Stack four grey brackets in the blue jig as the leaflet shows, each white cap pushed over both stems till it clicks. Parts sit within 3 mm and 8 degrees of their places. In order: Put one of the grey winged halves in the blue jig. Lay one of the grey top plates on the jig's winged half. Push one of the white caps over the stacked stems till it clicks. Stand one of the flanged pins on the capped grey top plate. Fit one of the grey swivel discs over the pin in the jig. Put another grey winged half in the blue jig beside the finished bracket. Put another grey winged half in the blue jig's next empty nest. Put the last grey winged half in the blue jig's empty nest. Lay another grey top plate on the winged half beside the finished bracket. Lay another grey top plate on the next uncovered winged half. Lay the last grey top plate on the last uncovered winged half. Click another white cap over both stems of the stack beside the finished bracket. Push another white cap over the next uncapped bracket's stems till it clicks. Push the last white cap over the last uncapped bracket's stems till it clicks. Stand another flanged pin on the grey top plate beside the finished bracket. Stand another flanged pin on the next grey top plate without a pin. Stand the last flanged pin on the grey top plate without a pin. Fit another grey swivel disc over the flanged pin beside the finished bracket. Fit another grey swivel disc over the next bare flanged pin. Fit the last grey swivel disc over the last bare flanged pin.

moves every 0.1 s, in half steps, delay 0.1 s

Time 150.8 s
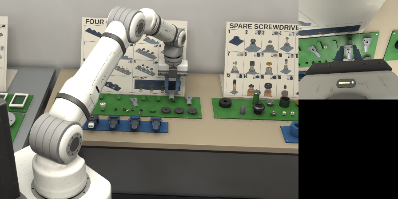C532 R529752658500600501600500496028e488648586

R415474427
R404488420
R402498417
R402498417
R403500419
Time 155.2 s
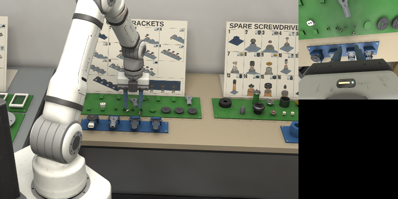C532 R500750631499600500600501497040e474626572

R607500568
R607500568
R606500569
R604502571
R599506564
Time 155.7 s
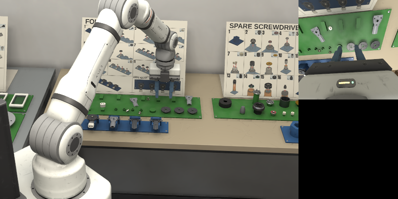C532 R532750651500600500600500496040e489644582

R587512556502502499500
R568514544
R548514531
R529508520
R514504512
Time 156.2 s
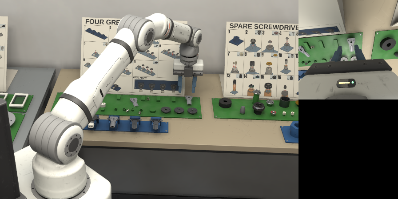C532 R548753660500600500600500495040e498662588

R507502505
R504502502500500500500
R501500502
hold
hold
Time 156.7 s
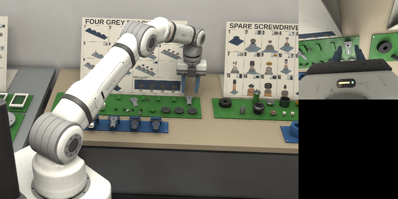C532 R549754662500600500600500495040e499664589

hold
hold
R500508500
R498518501
R497528500500498500500
R497530500
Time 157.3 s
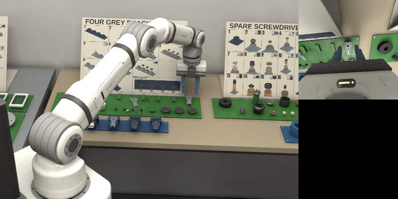C532 R549756662500600501600500495040e499666589

R499526498
R500518500
hold
hold
R500498500500500500480
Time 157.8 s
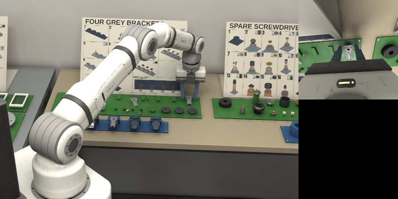C532 R549761662500600501600500496040e499668590

hold
hold
hold
hold
hold
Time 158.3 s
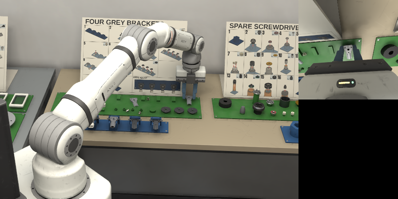C532 R549761662500600501600500496028e499668590

R500500500500500500492
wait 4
R499490498
R498478497
R491462492
R480454481
R457452462
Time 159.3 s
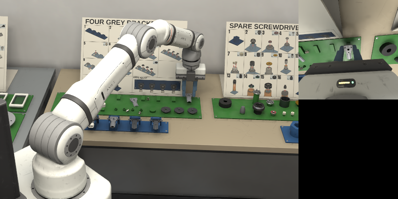C532 R548756661500600501600500496028e498661588

R434458442
R419472426
R411488420
R409496417
R406498416
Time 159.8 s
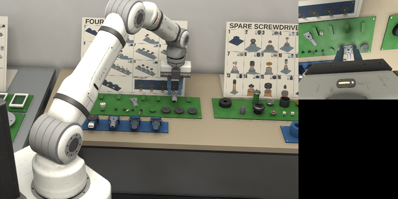C532 R528748644501600501600499496028e485635576

R407500415
R409504417
R416508423
R427510433
R443512451
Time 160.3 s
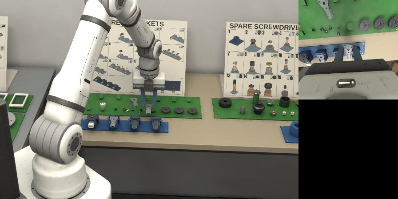C532 R503749621501600501600499496028e474621565

R460510465
R475508479
R487504487500502500500
R494502492
hold
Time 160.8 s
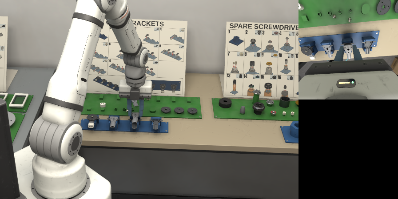C532 R497751615501600501600499495028e471619563

hold
R500500500
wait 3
R500508500
R500514500
R500518500
R500516500
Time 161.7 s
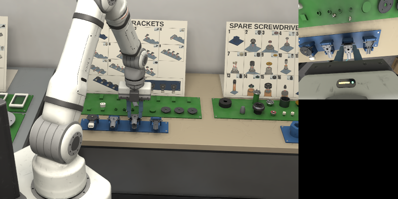C532 R497754615501600501600500495028e472620565

R500514500
R500512500
hold
hold
hold
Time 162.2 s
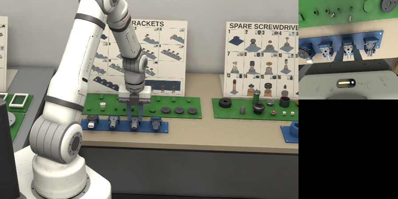C532 R497756615501600501600499495028e472621566

R500500500500500500510
R500500500500500500509
hold
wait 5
R500490500
R498478501500500500493
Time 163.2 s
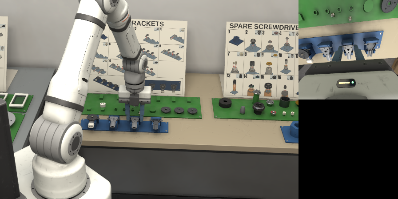C532 R497756615501600501600499495037e472621566

R499468511500498500500
R500468528500494500500
R501480556500488500500
R501494576500484500500
R501500576500484500500
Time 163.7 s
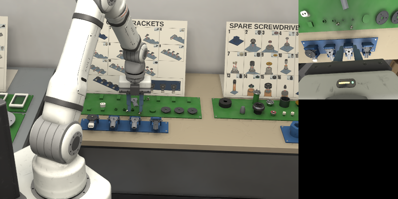C532 R497750626501600501600499503030e471622568

R501500563500484500500
R499498544500486500500
R500500533500490500500
R501506537500490500500
R501512550503490500500
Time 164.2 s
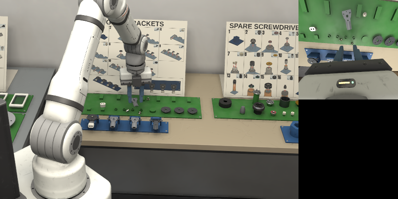C532 R497750639500600500599499515030e471628575

R499516554501490502500
R500514548500490500500
R500510536
R500508520502496499500
R500504510
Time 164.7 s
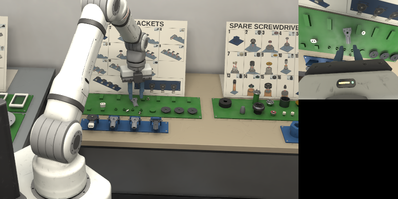C532 R497754649500600500598500522030e472634582

hold
hold
hold
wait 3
R500510500
R500522500
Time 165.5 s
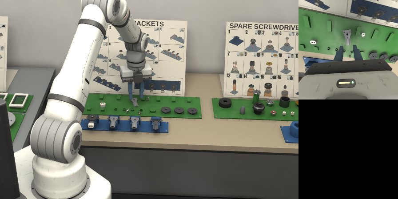C532 R497755650501600501598499522030e472635583

R500534500
R500538500
R500532500
R500520500500498500500
hold
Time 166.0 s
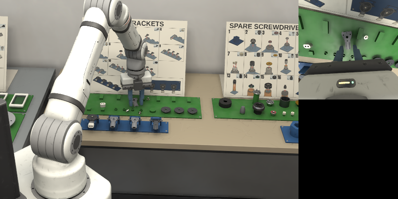C532 R497763650500600501597499523030e473639586

R500502500
R500500500500500500483
hold
hold
hold
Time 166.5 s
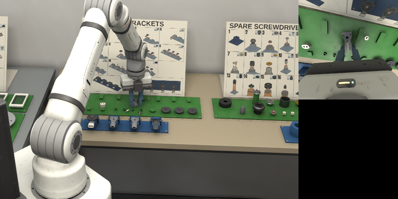C532 R497763650500600501597499523016e473640586

hold
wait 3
R500490500
R502478499
R504462489500502500500
R508452478500504500500
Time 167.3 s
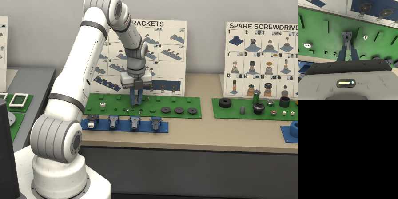C532 R497759649500600501597499522016e473637584

R517448456500506500500
R524452437500508500500
R525466435498510501500
R522480444498510501500
R516492462500508500500
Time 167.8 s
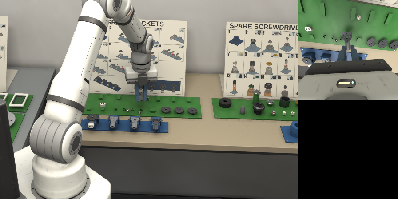C532 R503749635500600501599500515016e474626573

R512496473500506500500
R511498469500506500500
R516500459499508498500
R524502437497512500500
R530502422498516501500
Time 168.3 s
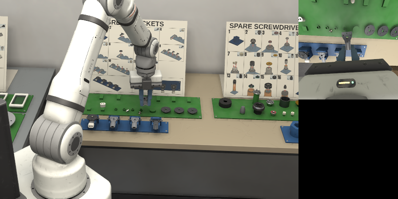C532 R507748625500600500600499507016e476623567

R533508416500514500500
R531512420500512500500
R523514439500510500500
R518510458500506500500
R510506474
